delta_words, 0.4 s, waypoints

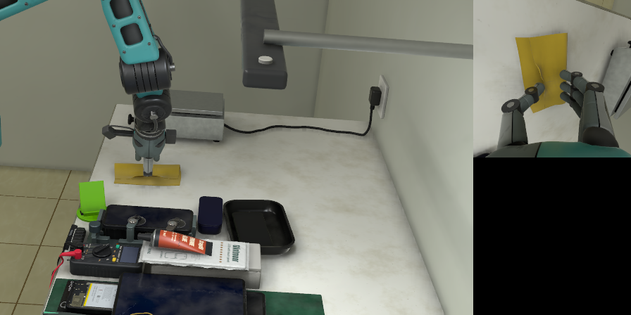R -130 751 1491, -6 87 50, -9 -50 86, 22, tips 0 -19 122, 19 18 123, 0 18 123, -19 18 123. Camera 787, 3 44 90, 100 -8 0

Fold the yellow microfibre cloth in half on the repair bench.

R down 8 away 5 tipnear 19 tipright 2 open 5t500498500i500502500m500502500r500502500
